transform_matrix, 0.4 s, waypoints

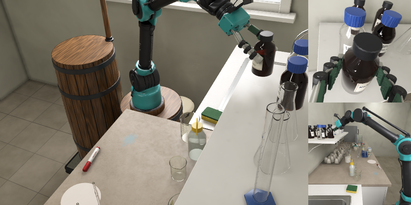R 876 -439 517, 80 -33 -50, -38 -92 -1, 62. Camera 1025 -1399 1055, -39 69 -60, 89 44 -7
matrix: 0.461 -0.381 0.801 0.876 -0.196 -0.924 -0.328 -0.439 0.866 -0.006 -0.501 0.517; gripper: 0.062

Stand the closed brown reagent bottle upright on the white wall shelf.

matrix: 0.462 -0.391 0.796 0.876 -0.199 -0.921 -0.336 -0.439 0.864 -0.003 -0.503 0.511; gripper: 0.052
